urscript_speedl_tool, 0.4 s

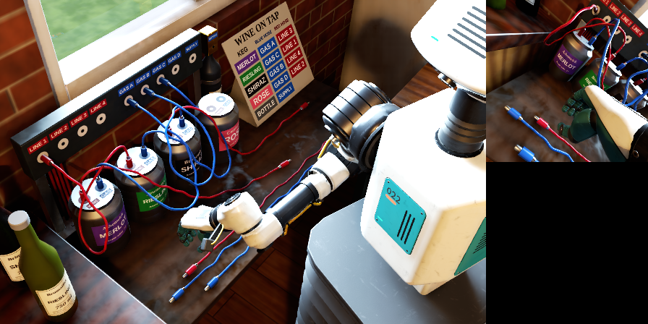R -115 1091 766, -11 99 0, -85 -9 52, 23, tips 16 28 124, 21 65 125, 4 65 125, -12 66 122, -28 68 109. Base. Camera 1187, 1 72 69, 100 -1 0

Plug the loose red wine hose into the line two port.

speedl(in_tool([-0.009, -0.011, 0.027, 0.16, 0.06, 0.31]), a=5)
rq_move(195)
set_thumb([0.000, 0.000, 0.000])
set_index([0.000, 0.000, 0.000])
set_middle([0.000, 0.000, 0.000])
set_ring([0.000, 0.000, 0.000])
set_little([0.000, 0.000, 0.000])
set_base([0.000, 0.000, 0.000])
